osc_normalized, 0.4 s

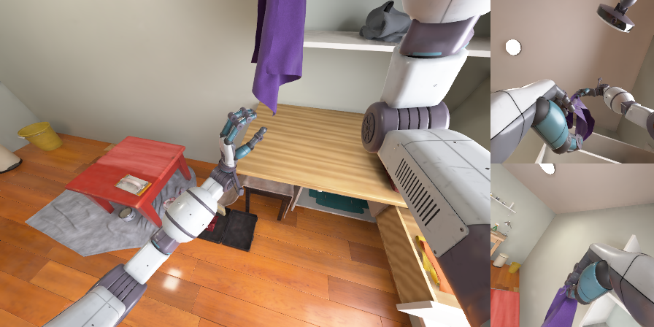R 692 -65 1487, 45 46 -76, 54 54 65, 0, tips 20 46 154, 31 61 154, 6 61 153. L 656 -33 1079, 35 -76 56, 23 -51 -83, 54, tips 21 -21 153, 30 -96 154, 6 -96 154. Base. Head 0 46. Camera 228 0 1354, 69 0 -72, 0 -100 0

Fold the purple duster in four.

[0.000, 0.000, 0.000, 0.000, 0.000, 0.000, 1.00, 0.000, 0.000, 0.000, 0.000, 0.000, 0.000, 0.000, 0.000, 0.000, 0.084, -0.102, 0.002, -0.005, -0.004, -0.093, 0.21, -0.004, 0.025, 0.005, -0.001, -0.008, 0.000, 0.000, 0.004, 0.000, 0.000, 0.000, 0.000, 0.000, 0.000]
